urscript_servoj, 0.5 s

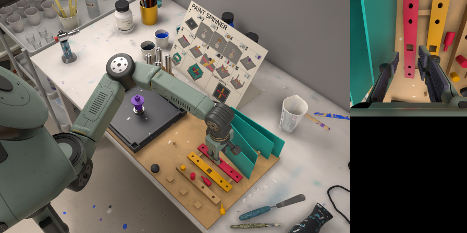R joints -30 109 86 106 78 87 8, 685 -200 86, 13 1 -99, -99 -8 -13, 38. Torso joints 591. Camera 146 -634 1195, 37 48 -80, 78 -62 -1
servoj([-0.5259, 1.9021, 1.5002, 1.8585, 1.3644, 1.5244, 0.1409])
rq_move(174)
set_torso([0.591])

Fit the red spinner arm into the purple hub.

servoj([-0.5160, 1.8877, 1.5215, 1.8609, 1.3877, 1.5031, 0.1325])
